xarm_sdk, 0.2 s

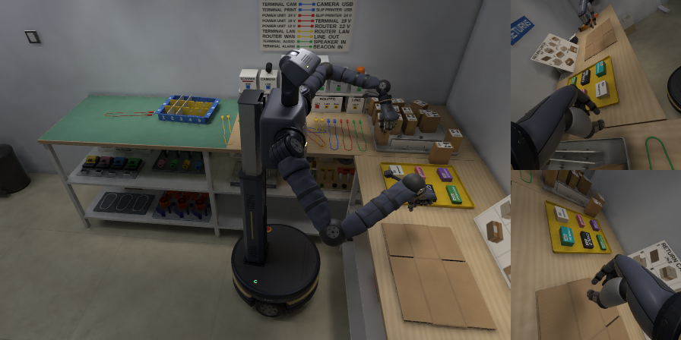R 567 -210 156, 5 3 -100, 62 79 6, 4, tips 16 33 125, 16 60 126, 6 44 74, -10 40 66, -21 39 60. L 504 339 155, 2 -4 -100, -40 92 -5, 3, tips 15 -33 125, 16 -60 125, 7 -43 74, -10 -41 66, -21 -39 60. Base. Camera 183 -1236 1091, -18 76 -62, 98 20 -3
right.set_servo_cartesian([567.3, -209.7, 155.6, 176.8, 1.1, 141.9])
right.set_gripper_position(34)
right.move_thumb(15.6, 33.1, 124.7)
right.move_index(15.8, 60.1, 125.7)
right.move_middle(6.4, 43.7, 73.8)
right.move_ring(-9.6, 40.0, 66.0)
right.move_little(-21.4, 38.8, 59.6)
left.set_servo_cartesian([503.7, 339.1, 155.3, -177.4, 0.0, -156.5])
left.set_gripper_position(30)
left.move_thumb(15.2, -33.4, 124.6)
left.move_index(15.5, -60.1, 125.5)
left.move_middle(6.7, -43.4, 74.0)
left.move_ring(-9.8, -40.8, 65.6)
left.move_little(-21.0, -38.6, 59.5)
base.move(0.0, 0.0, 0.0)

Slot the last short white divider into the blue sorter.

right.set_servo_cartesian([567.3, -210.4, 155.4, 176.8, 1.1, 141.9])
right.set_gripper_position(31)
right.move_thumb(15.5, 32.9, 124.7)
right.move_index(15.8, 60.5, 125.7)
right.move_middle(6.4, 43.7, 73.9)
right.move_ring(-9.7, 40.1, 65.8)
right.move_little(-21.2, 38.8, 59.6)
left.set_servo_cartesian([507.3, 340.1, 155.1, -177.8, -0.4, -153.5])
left.set_gripper_position(33)
left.move_thumb(15.3, -33.1, 124.7)
left.move_index(15.2, -59.5, 125.4)
left.move_middle(6.6, -43.4, 74.1)
left.move_ring(-9.8, -40.7, 65.7)
left.move_little(-20.8, -38.7, 59.6)
